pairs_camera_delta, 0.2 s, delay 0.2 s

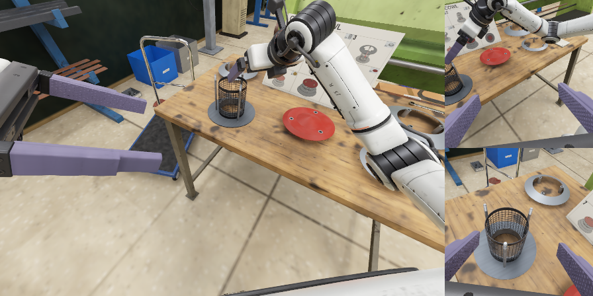R 91 -227 555, -22 -10 97, 96 -22 19, 128. L -115 -28 258, 79 10 60, 41 64 -65, 128. Base. Camera 476, 0 -65 -76

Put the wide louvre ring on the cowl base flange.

R: position x=+87 y=+16 z=-42 rotation rx=-3.0 ry=+12.6 rz=+11.3 | L: position x=+0 y=+0 z=+0 rotation rx=+0.0 ry=-0.1 rz=+0.0 | base forward=+0 left=+0 turn_left=+0.0
